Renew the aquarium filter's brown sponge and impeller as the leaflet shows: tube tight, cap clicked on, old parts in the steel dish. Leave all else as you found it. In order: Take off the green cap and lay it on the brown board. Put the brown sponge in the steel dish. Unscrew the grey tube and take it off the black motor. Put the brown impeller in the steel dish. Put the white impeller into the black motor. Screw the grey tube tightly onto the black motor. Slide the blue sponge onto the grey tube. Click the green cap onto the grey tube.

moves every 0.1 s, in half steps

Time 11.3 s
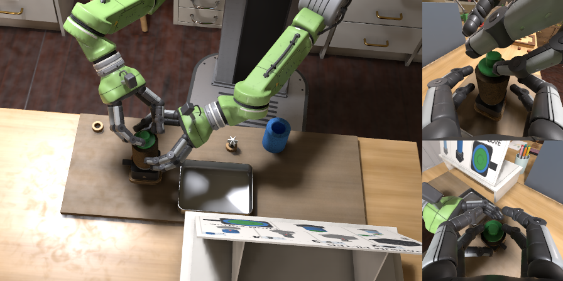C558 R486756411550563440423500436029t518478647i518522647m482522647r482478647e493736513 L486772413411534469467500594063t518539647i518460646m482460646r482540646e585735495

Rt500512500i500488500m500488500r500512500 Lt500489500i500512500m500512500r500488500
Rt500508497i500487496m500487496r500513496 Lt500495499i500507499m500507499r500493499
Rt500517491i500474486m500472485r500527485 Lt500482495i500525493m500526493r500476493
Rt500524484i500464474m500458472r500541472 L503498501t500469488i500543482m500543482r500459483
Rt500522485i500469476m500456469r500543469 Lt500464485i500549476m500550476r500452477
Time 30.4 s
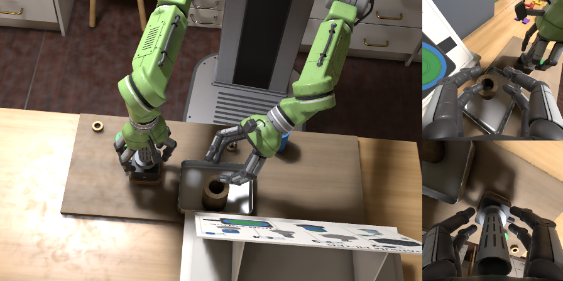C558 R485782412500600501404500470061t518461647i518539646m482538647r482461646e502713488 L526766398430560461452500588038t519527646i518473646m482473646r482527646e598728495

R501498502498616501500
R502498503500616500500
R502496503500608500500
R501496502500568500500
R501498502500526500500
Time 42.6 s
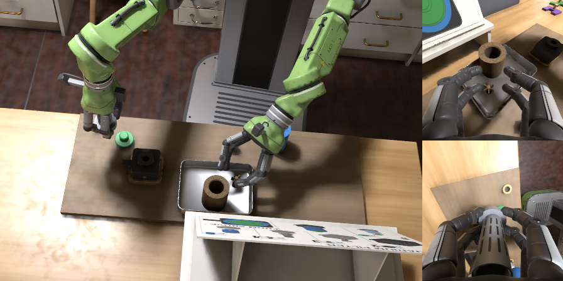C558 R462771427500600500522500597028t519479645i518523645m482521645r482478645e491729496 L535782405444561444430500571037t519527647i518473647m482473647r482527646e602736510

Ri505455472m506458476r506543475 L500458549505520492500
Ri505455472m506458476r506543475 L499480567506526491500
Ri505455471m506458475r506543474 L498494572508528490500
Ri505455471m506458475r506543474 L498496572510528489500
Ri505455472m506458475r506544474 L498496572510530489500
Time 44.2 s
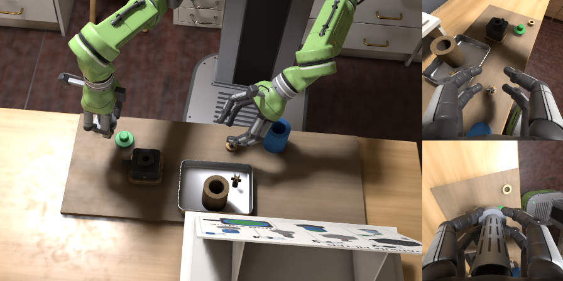C558 R462771427500600500522500597028t519479645i518523645m482521645r482478645e491729496 L534778430433570474463500593037t519527647i518473647m482473647r482527646e605736517

Ri506455472m506458475r506544474 L504526500495526515500
Ri506455472m506458475r506544474 L506532501497520511500
Ri506455472m506458475r506544474 L504534502t500498500i500501500m500501500r500499500
Ri506455472m506458475r506544474 L502526503498502501500t500493500i500507500m500507500r500494500
Ri506455472m506458475r506544474 L502512503498498501500t500488500i500512500m500512500r500488500
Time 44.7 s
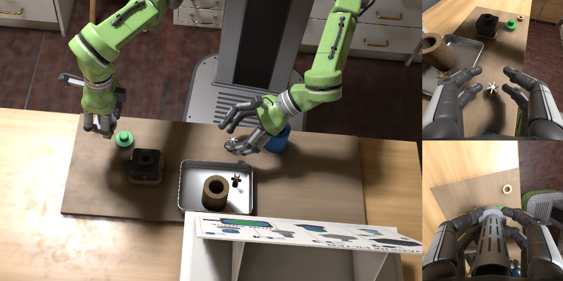C558 R462771427500600500522500597028t519479645i518523645m482521645r482478645e491729496 L534786430426564482476500597034t519525647i518475647m482474647r482526646e606739514

Ri506455472m506458475r506544474 L501500502t500488500i500512500m500512500r500488500
Ri506455472m506458475r506544474 L501498502500498500500t500494500i500511500m500512500r500488500
Ri506455472m507458475r506544474 Lt500494500i500506500m500506500r500495500
Ri506455471m507458475r506544474 Lt500498499i500503498m500504498r500496498
Ri506455471m507458475r506544474 L501500502t500489495i500514493m500517492r500484492
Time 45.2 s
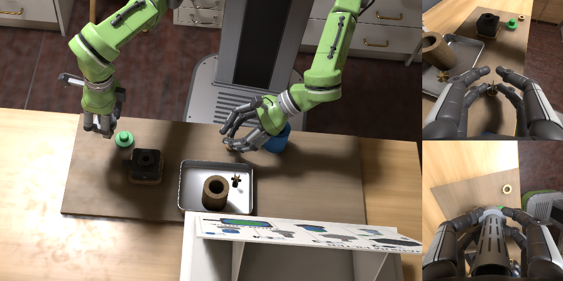C558 R462771427500600500522500597028t519479645i518523645m482521645r482478645e491729496 L534786430426564481475500597008t519512647i518488647m482484648r482516648e606740515

Ri506455472m507458476r507544474 Lt500482490i500525485m500529484r500471484
Ri506455472m507458476r507544474 Lt500478487i500531480m500536478r500464478
Ri506455472m507458475r507544474 Lt500477485i500531477m500540472r500460473
Ri506455471m507458475r507544474 Lt500476485i500532477m500541471r500459472
Ri506455471m507458475r507544474 Lt500475484i500533476m500543470r500457470
Ri506455472m507458476r507544474
Ri506455472m507458476r507544474 Lt499476484i500532476m500542470r500458471e498488497
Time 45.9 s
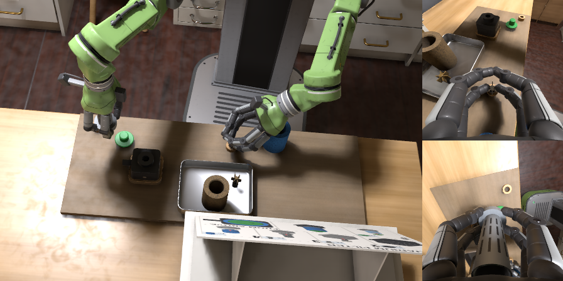C558 R462771427500600500522500597028t519479645i518523645m482521645r482478645e491729496 L534786430426564481475500597000t519505643i518496642m482487645r482513645e606740515

Ri506455471m507458475r507544474 L501480502t499477485i500532477m500541471r500459472
Ri507455471m507458475r507544474 L501452502i500531478m500541472
R502500503i507455471m507458475r507544474 L481438496t500478486m500540473r500460473
Ri507455472m507458476r507544474 L453434485i500530479
Ri507455472m507458476r507544474 L425446474
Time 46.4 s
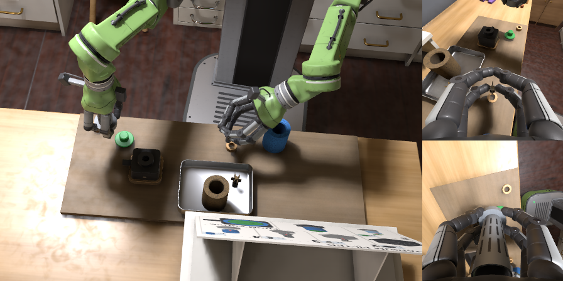C558 R462771427500600500522500597028t519479645i518523645m482521645r482478645e492729496 L529775428426564481475500597000t518505643i518496642m482487645r482513645e604734512

Ri507455472m507458476r507544474 L406464467r500460474
Ri507455471m507458475r507544474 L398474465
Ri507455471m507458475r507544474 L395478464500500500500
Ri507455471m507458475r507544474 L396476466m500539474r500461474
Ri507455472m507458476r507544474 L396476466498500501500i500530480
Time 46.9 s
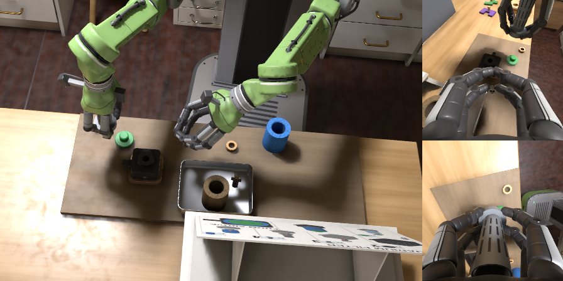C558 R462771427500600500522500597028t519479645i518523645m482521645r482478645e492729496 L503768419426565482476499597000t518505643i518496642m482487646r482513645e589728497

Ri507455472m507458476r507544474 L402480467
Ri507455472m507458476r507544474 L407486469
Ri507455471m507458475r507544474 L434504478t500479487r500461475
Ri507455471m507458475r507544474 L470524490i500529480m500539475r500462475
Ri507455472m507458476r507544474 L497528499m500538475
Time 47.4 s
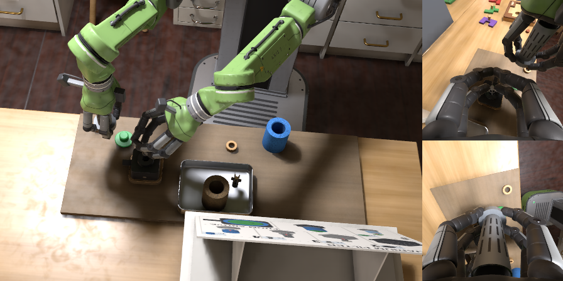C558 R461771427500600500522500597028t519479645i518523645m482521645r482478645e492729496 L483768412426565482476500597000t518505643i518496642m482487646r482513645e576721486

Ri507455472m507458476r507544474 L504514502
Ri507455472m508458476r507544474
Ri507455471m508458475r507544474
Ri507455471m508458475r507544474 Li500528481r500462476
Ri507455472m508458476r507544474
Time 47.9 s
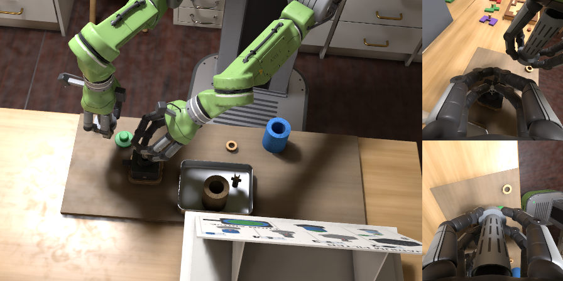C558 R462771427500600500522500597028t519479645i518523645m482521645r482478645e492729496 L483770412426564482476500597000t518505643i518496642m482487646r482513645e575722486

Ri507455472m508458476r508544474
Ri507455472m508458476r508544474 Lm500538476
Ri507455471m508458475r508544474 Lr500463476
Ri507455471m508458475r508544474 L504504502t500480488
Ri507455472m508458476r508544474 L502508503
Ri507455472m508458476r508544474 L502510503m500537476e498508497
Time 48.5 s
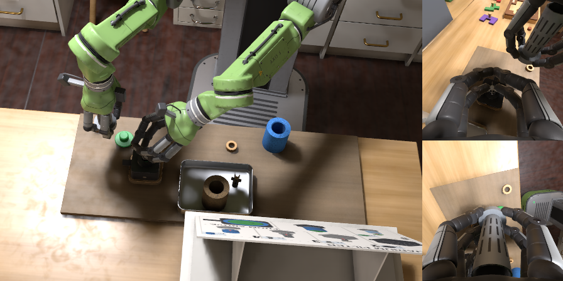C558 R462771427500600500522500597028t519479645i518523645m482521645r482478645e492729496 L483772412426564482476500597000t519506643i518496642m482487646r482513645e576722486

Ri507455472m508458476r508544474e498498497 L502508503e498512497
Ri507455471m508458475r508544474e498496497 L504510502i500528482r500463477e498514497
Ri507455471m508458475r508544474e498494497 L503508501e497510495
Ri508455472m508458476r508544474e498494497 L504510502i500527482m500537477e497508495
Ri508455472m508458476r508544474 L502508503t500480488r500464477e497504495
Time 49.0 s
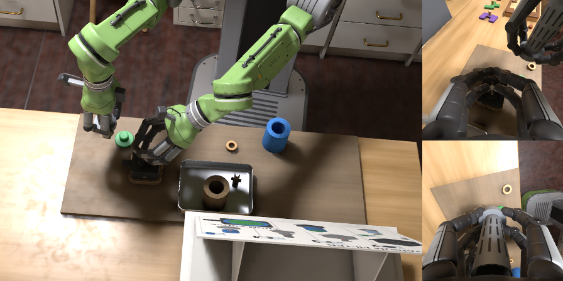C558 R462771427500600500522500597028t519479645i518523645m482521645r482478645e492728496 L483775412426564482476500597000t519506643i518496642m482487646r482513645e576725486

Ri508455472m508458476r508544474e499496498 L502512503e497504495
Ri508455471m508458475r508544474 L501510502m500536477
Ri508455471m508458475r508544474 L503510501
Ri508455472m508458476r508544474 L504510502
Ri508455472m508458476r508544474 L502508503
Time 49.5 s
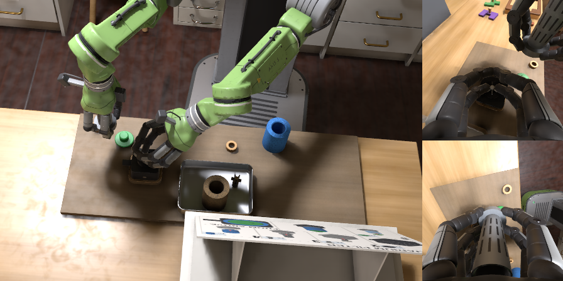C558 R462771427500600500522500597028t519479645i518523645m482521645r482478645e492728496 L483778412426564482476500597000t519506643i518496642m482487646r482513645e575727485

Ri508455472m508458476r508544474
Ri508455471m508458475r508544474
Ri508455471m508458475r508544474
Ri508455472m508458476r508544474
Ri508455472m508458476r508544474 Lt500482489i500526483m500535478r500465479
Ri508455472m508458476r508544474 Lt500493495i500513492m500522488r500478488
Ri508455471m508458475r508544474 L504500502500498500500t500510501i500491501m500500498r500500498
Ri508455471m508458475r508544474 Lt500520503i500478504m500487501r500514501
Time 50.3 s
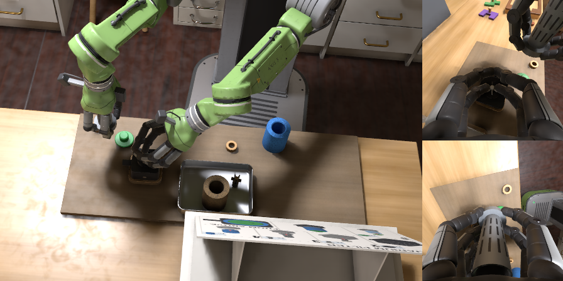C558 R462771427500600500522500597028t519479645i518523645m482521645r482478645e492728496 L483778412426564481475500597000t519508643i518496642m482487645r482513645e575727486

Ri508455472m508458476r508544474 Lt500519503i500477504m500484501r500516501
Ri508455472m508458476r508544474 Li500483504m500483502r500517502
Ri508455472m508458476r508544474 L506484501t500502501i500495501m500494501r500505501
Ri508455471m508458475r508544474e498506497 L516448507500502500500t500502500i500496500m500498500r500502500
R512498497i508455471m508458476r508544474 L536426513t500505500i500494500m500497500r500503500
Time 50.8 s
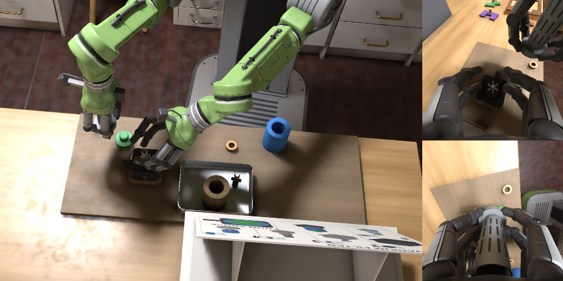C558 R462771427500600500522500597028t519479645i518523645m482521645r482478645e492728496 L484775412426565481475500597035t519526647i518475646m482472647r482528646e576726487

R539496480i508455471m508458476r508544474 L571442519500506500500
R565496464i508455472m508458476r508544474 L600474527502508499500i500496500m500498500r500502500
R576496455i508455472m508458476r508544474 L613492530502510499500t500505500i500495500m500495500r500505500
R577498454i508455471m508458476r508544474 L613498530502510499500m500496500
R576498455i508455471m508458476r508544474 L611500530501512497500t500507500i500493500m500493500r500507500
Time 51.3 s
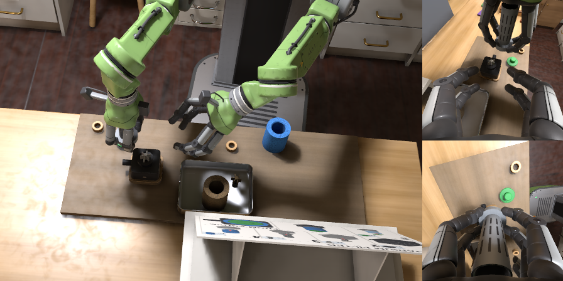C558 R476771418500600500522500597028t519479645i518523645m482521645r482478645e498726490 L508767419425565485481500598050t519534646i518467646m482467647r482533646e591730496

R565498461i508455471m508458476r508544474 L609500531501512497500t500503500i500497500m500497500r500503500
R538496478i508455472m508458476r508544474 L610498532502510499500t500507500i500493500m500493500r500507500
R514508496i508455472m508458476r508544474e506496494 L612498531502510499500t500503500i500496500m500496500r500504500e547512530
R502540503i508455471m509458476r508544474e502500503 L610498532502510499500t500508500i500492500m500492500r500508500e542520526
R500562504i508455471m509458476r508544474e499502503 L609502531501510497500t500502500i500497500m500497500r500503500e538524523
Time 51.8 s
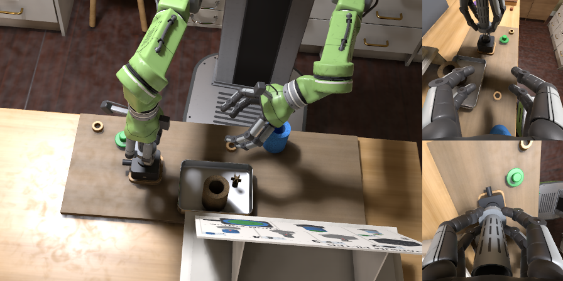C558 R485774412500600500522500597028t519479645i518522645m482521645r482478645e501723487 L536767426425566491489501599065t519541646i518460646m482460647r482540646e604733506

R499542503i508455471m509458476r508544474 L611508530501510497500t500506500i500493500m500493500r500507500e535526523
R501514502i508455471m509458476r508544474 L611514530e533518522
R501500502i508455472m509458476r508544474 L609518531502504499500m500496500r500504500
Ri508455472m509458476r508544474 L596518529
Ri508455471m509458476r508544474 L557512519
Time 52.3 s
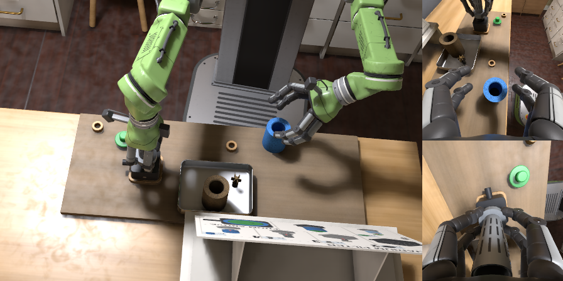C558 R485780412500600500522500597028t519479645i518522645m482521645r482478645e502725488 L563770434426567494493501600077t519547646i518453646m482453647r482547646e612737514

Ri508455471m509458476r508544474 L519504507
Ri508455471m509458476r508544474
Ri508455471m509458476r508544474
Ri508455471m509458476r508544474
Ri508455471m509458476r508544474
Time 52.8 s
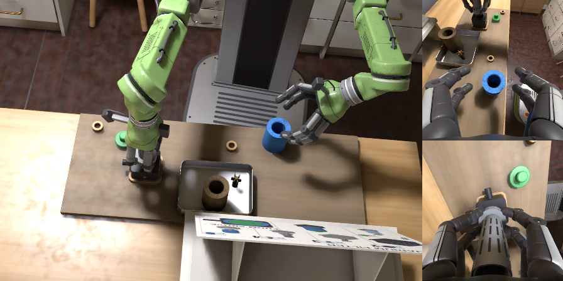C558 R485780412500600500522500597028t519479645i518522645m482521645r482478645e502725488 L565771434426567495494500600077t519547646i518453646m482453647r482547646e613737514

R500496504i508455471m509458476r508544474
Ri508455471m509458476r508544474
Ri508455471m509458476r508544474
Ri508455471m509458476r508544474
Ri508455471m509458476r508544474
Ri508455471m509458476r508544474
R502500503i508455471m509458476r508544474
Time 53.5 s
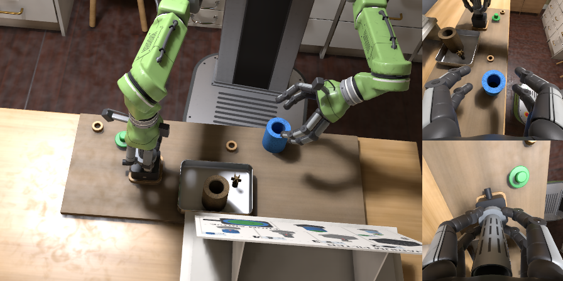C558 R485780412500600500522500597028t519479645i518522645m482521645r482478645e502725488 L566771434426567495494500600077t519547646i518453646m482453647r482547646e613737514

R501502502i508455471m509458476r508544474
R501510502i508455471m509458476r508544474
R499518503i508455471m509458476r508544474
R500518504i508455471m509458476r508544474
R501506502i508455471m509458476r508544474
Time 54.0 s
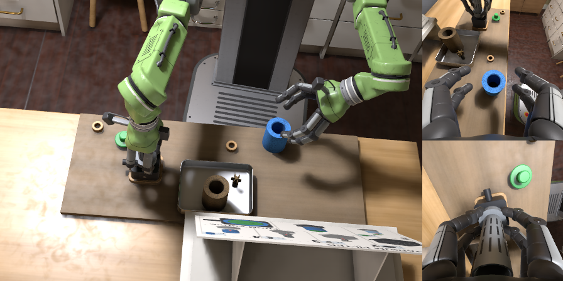C558 R485783413500600500522500597028t519479645i518523645m482521645r482478645e502726488 L566771434426567495494500600077t519547646i518453646m482453647r482547646e613737514

Ri508455471m509458476r509544474
Ri508455471m509458476r509544474
Ri508455471m509458476r509544474
Ri508455471m509458476r509544474
R501500502500514500500i508455471m509458476r509544474 L497504502
R501500502500556500500i508455471m509458476r509544474 L478520502
R501500502500594500500i508455471m509458476r509544474 L466534502
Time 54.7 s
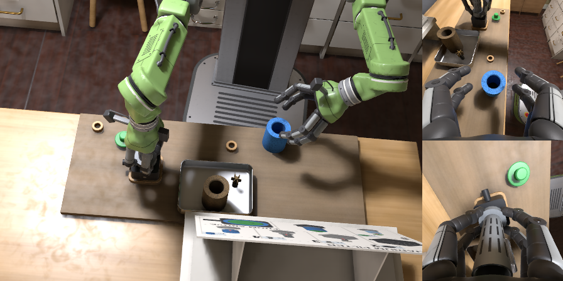C558 R485783413500600500538500592028t519479645i518522645m482521645r482478645e502726488 L564773434426567495494500600078t519547646i518453646m482453647r482547646e613738514

R501500502500612500500i508455471m509458476r509544474 L473542503
R501500502500616500500i508455471m509458476r509544474 L489538502t500495500i500504500m500504500r500496500
R502500503500616500500i508455471m509458476r509544474 L499522503t500490500i500510500m500510500r500490500
R502500503500616500500i508455471m509458476r509544474 L501506502500498500500t500488500i500512500m500512500r500488500
R500500504500616500500i508455471m509458476r509544474 Lt500488500i500512500m500512500r500488500
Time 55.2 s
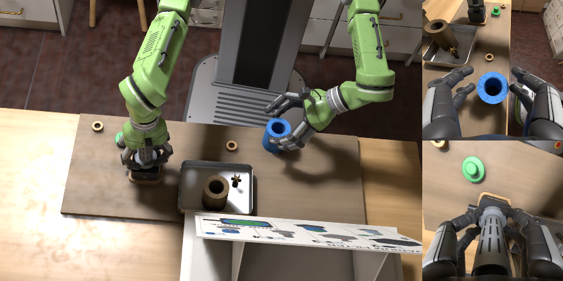C558 R485783412500600500599500515028t519479645i518522645m482521645r482478645e502721488 L560780434426567495493500600062t519538647i518460646m482461647r482539646e612741515

R499500503500616500500i508456472m509458476r509544474 Lt500488500i500512500m500512500r500488500
R499500503500616500500i508455472m509458476r509544474 Lt500488500i500512500m500512500r500488500
R501500502499616498500i508455472m509458476r509544474 Lt500489500i500512500m500499500r500501500
R501500502499616498500i508455471m509458476r509544474 Lt500495500i500506500m500499499
R501500502500616500500i508455471m509458476r509544474 Lt500496500i500505500
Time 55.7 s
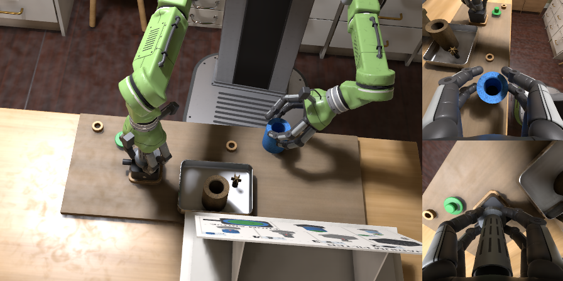C558 R485783413500600500563500422028t519479645i518522645m482521645r482478645e502715488 L560780434426567495493500600029t519522647i518477646m482465647r482536647e612741515

R501500502500616500500i508455471m509458476r509544474 Lm500505499r500495499
R502500503500616500500i508455472m509458476r509544474 Lt500489496i500516495m500520496r500480496
R502500503499616498500i508456472m509458476r509544474 Lt500478490i500531485m500537487r500463487
R501500502499616498500i508455472m509458476r509544474 Lt500469482i500542473m500551475r500449475
R501500502500616500500i508455472m509458476r509544474 Lt500477486i500531478m500551474
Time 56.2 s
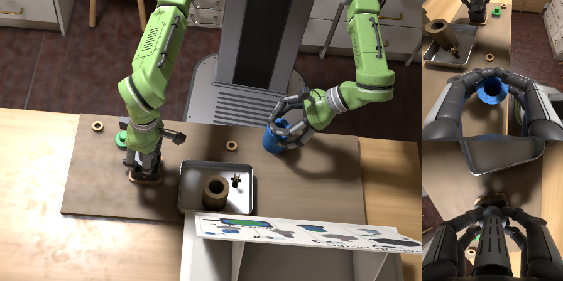C558 R485784413500600500464500407028t519479645i518522645m482521645r482478645e501714488 L560780434426567495493500600000t519507641i518497639m482467646r482533646e612741515

R502500503500616500500i508455471m509458476r509544474 Lt500484490i500522486m500549476r500451477
R502500503498616501500i508455471m509458476r509544474 Lt500485491i500521488m500548477r500453478
R501500502498616501500i508455471m509458476r509544474 Li500520488m500547478
R501500502500616500500i508455472m509458476r509544474 Lr500454479
R501500502500616500500i508455472m509458476r509544474 Lt500486492m500546479
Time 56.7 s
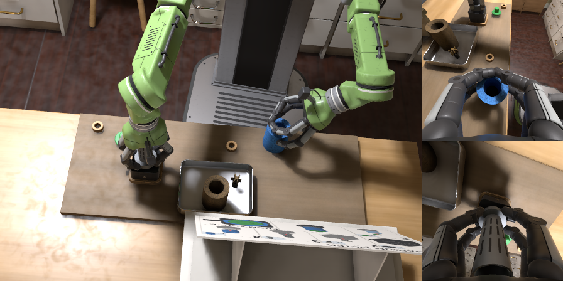C558 R485784413500600500401500484028t519479645i518522645m482521645r482478645e501714488 L560780434426567495493500600000t519507641i518497639m482467646r482533646e612741515

R501500502500616500500i508455472m509458476r509544474 Li500519488r500455480
R501498502500604500500t499521491i504467484m504469486r504532485 Li500519489m500545480
R501494502500562500500t499505498i502492498m502492498r502508498 Li500518489r500456481
R501490502t500499500i500500501m500501500r500499500 Lt500487492
R501488502t500499500i500501500m500501500r500499500 Lt500487493m500544481
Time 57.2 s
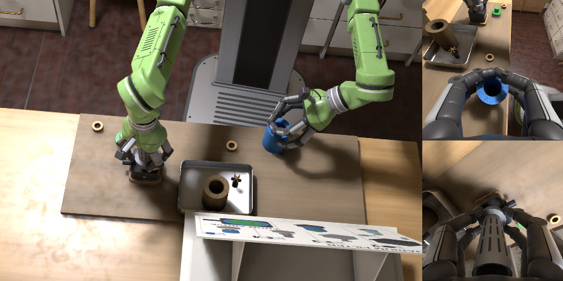C558 R485784413501600501414500551030t520478645i518524645m482522646r482477646e501714488 L560780434426567495493500600000t519507641i518497639m482467646r482533646e612741515

R501488502498486501500t500499500i500501500m500501500r500499500
R502490503498444501500t499498500i500501499m500501500r500499500
R502492503500404500500t499493500i500506500m500507500r500494500 Li500517490r500457482
R501496502500386500500t499485500i500513500m500515500r500486500 Lm500543482
R501500502500384500500i500514500m500517499r500488500
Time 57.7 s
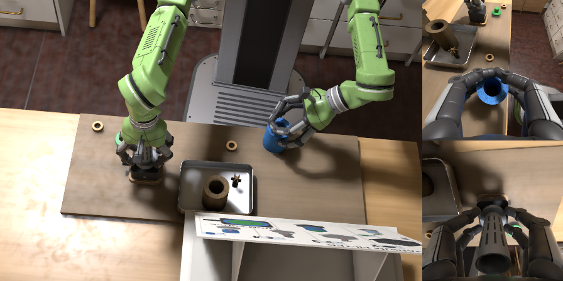C558 R485782412500600500400500496046t519469646i518531646m482530646r482470646e502715488 L560780435426567495493500600000t519507641i518497639m482467646r482533646e612741515

R499502503500384500500t500492500i500508500m500511500 Lt500488493r500458482
R499500503500384500500m500503500 Li500516490
R501498502500384500500t500500501r500499501
R502498503500384500500i500499501m500498501
R500498504500384500500
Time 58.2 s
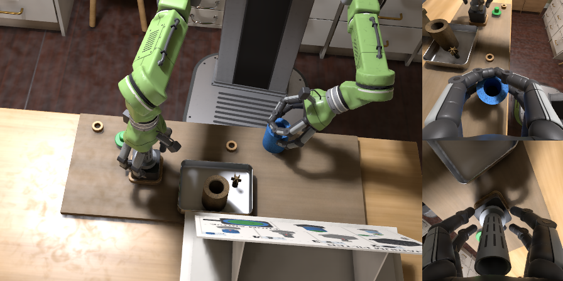C558 R485782412500600500453500412062t519461646i518539646m482539646r482461647e502720488 L560780434426567495493500600000t519507641i518497639m482467646r482533646e612741515

R500498504500384500500
R501500502500384500500
R501500502500384500500
R501498502500384500500
R499498503500384500500
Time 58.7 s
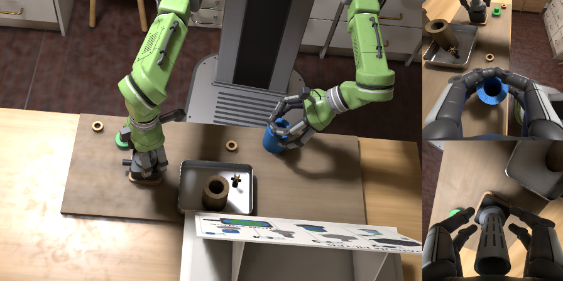C558 R485782413500600500553500415061t519461647i518538647m482539647r482461647e502724488 L560780434426567495493500600000t519507641i518497639m482467646r482533646e612741515

R499498503500384500500
R501498502500384500500
R501498502500386500500
R501498502500384500500
R499498503500384500500
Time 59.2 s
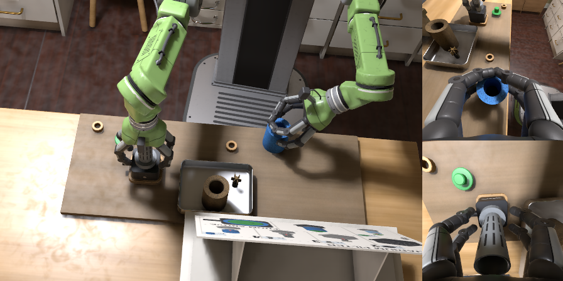C558 R485782413500600500600500503061t519461647i518538647m482539647r482461647e501728488 L560780434426567495493500600000t519507641i518497639m482467646r482533646e612741515

R502498503500398500500
R500498504500440500500
R501498502
R501498502498498501500
hold
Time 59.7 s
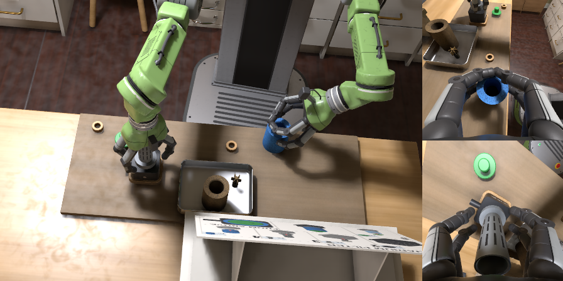C558 R485782413500600500587500549061t519461647i518538647m482539647r482461647e501730488 L560780434426567495493500600000t519507641i518497639m482467646r482533646e612741515

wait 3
L499500503
hold
hold
R499502503t500501500i500499500m500499500r500501500 L483460496498494501500
R499504503t500507500i500493500m500493500r500507500 L464424487498488501500
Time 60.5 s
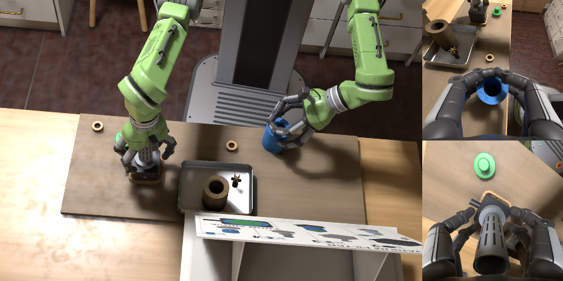C558 R485782413500600500587500549061t519462647i518538647m482539647r482461647e502730488 L559778434426567494491500600000t519507641i518497639m482467646r482533646e612740515

R499504503t500512500i500488500m500488500r500512500 L437418478500482500500
R501502502500508500500t500512500i500488500m500488500r500512500 L419434473500476500500
R501500502500546500500t500512500i500487500m500487500r500513500 L409442468500474500500
R501498502500588500500t500504499i500494498m500494498r500506498 L408444466500472500500
R501498502500610500500t500514495i500480493m500480493r500520493 L409444468498472501500
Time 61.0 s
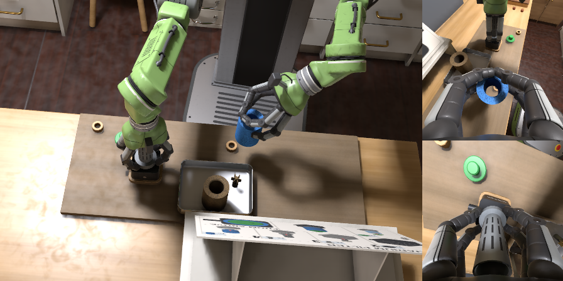C558 R485783413500600500598500519034t519475647i518525647m482525647r482475647e502729488 L538760426429567479472500596000t519507641i518497639m482467646r482533646e605735511

R502498503500616500500t500526488i500464482m500464482r500536482 L415446471498474501500e461490475
R502496503500616500500t500534483i500454473m500454473r500546473 L444464483498482501500
R501496502500616500500m500457474 L480484494
R501496502500616500500
R502494503500616500500t498530484m500458475
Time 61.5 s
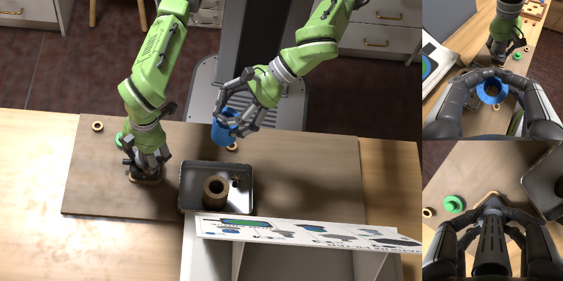C558 R485784412500600500566500425027t520479645i518522645m482522645r482478645e502724488 L527753421432567470460500591000t519507641i518497639m482467646r482533646e600734508

R502496503498616501500r500543474
R502496503498616501500
R502496503500616500500
R502496503500616500500
R502496503500616500500
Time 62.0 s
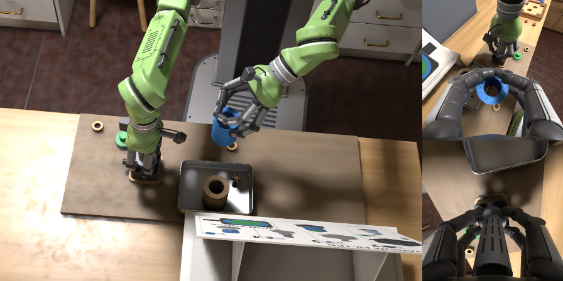C558 R485784413500600500468500405027t520479645i518522645m482522645r482478645e502718488 L527753421432567470460500591000t519507641i518497639m482467646r482533646e600734508

R502496503500616500500
R502494503500616500500
R502494503500616500500
R502496503500616500500
R501496502500608500500t499523490i500465483m500466483r500534483
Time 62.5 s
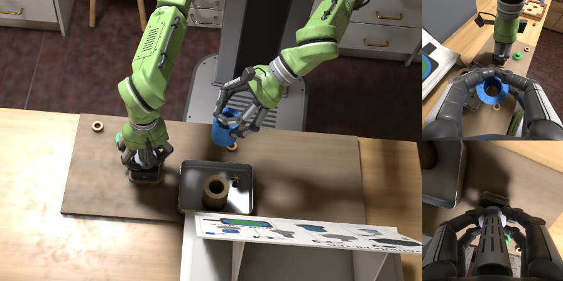C558 R485784413500600500402500480027t520479645i518522645m482522645r482478645e502714488 L527753421432567470460500591000t519507641i518497639m482467646r482533646e600734508

R502492503500570500500t500508497i500487496m500487496r500513496
R502490503498528501500t500499500i500500501m500500501r500500501
R502488503t500499500i500501500m500501500r500499500
R503488501500492500500t500499500i500501500m500501500r500499500
R503490501500452500500t500499499i500501499m500501499r500499499
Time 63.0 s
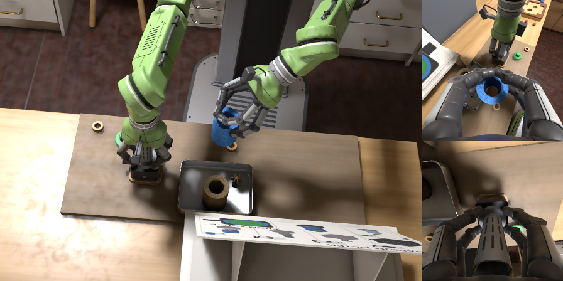C558 R485783413500600500400500509033t520476646i518525646m482524646r482475646e502713488 L527753421432567470460500591000t519507641i518497639m482467646r482533646e600734508

R502494503500412500500t499495500i500505499m500505499r500495499
R500496504500390500500t499487501i500513500m500513500r500487500
R502500503500384500500t499487501i500513500m500515500r500486500
R501500502500382500500t499491501m500510501r500490501
R501498502500384500500i500504500r500496500
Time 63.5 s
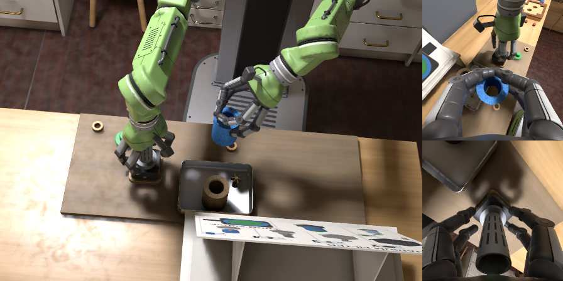C558 R485782413500600500425500433057t519464646i518536646m482537646r482463646e502717488 L527753421432567470460500591000t519507641i518497639m482467646r482533646e600734508

R501498502500384500500
R502500503500384500500
R500500504500384500500
R500498504500384500500
R502498503500384500500
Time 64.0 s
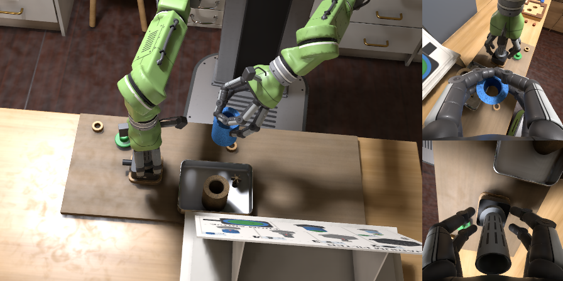C558 R485782413500600500531500405061t519462647i518538646m482539647r482461646e502722488 L527753421432567470460500591000t519507641i518497639m482467646r482533646e600734508

R501498502501386502500
R501498502500384500500
R501498502500384500500
R502498503500384500500
R502498503500384500500
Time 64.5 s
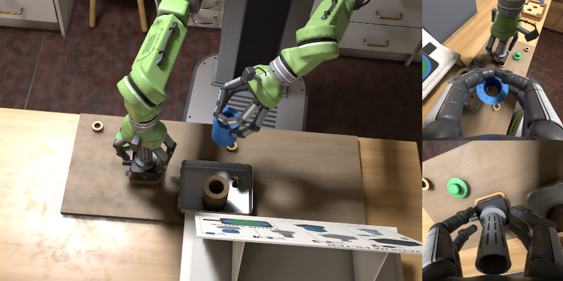C558 R485782413500600500598500478061t519462647i518538646m482539647r482461646e502726488 L527753421432567470460500591000t519507641i518497639m482467646r482533646e600734508

R501498502500384500500
R501498502498386501500
R501498502498384501500
R502500503500384500500
R501498502500384500500
